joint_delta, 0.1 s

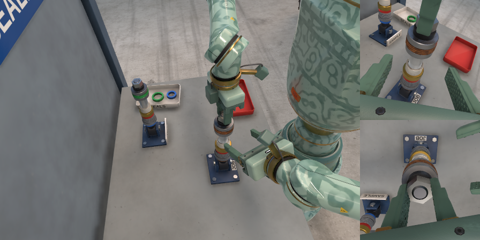R joints 111 -12 -101 69 -102 100 -142, 438 123 1057, -1 0 -100, -17 98 0, 29. L joints 103 81 -118 124 156 -29 107, 411 198 1030, 30 -86 -43, -95 -33 0, 74. Torso joints 343. Base. Camera 564 537 1562, -1 -65 -76, -98 15 -12

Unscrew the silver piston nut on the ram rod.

R491505513503483507499490 L503501499501497499505500 T499
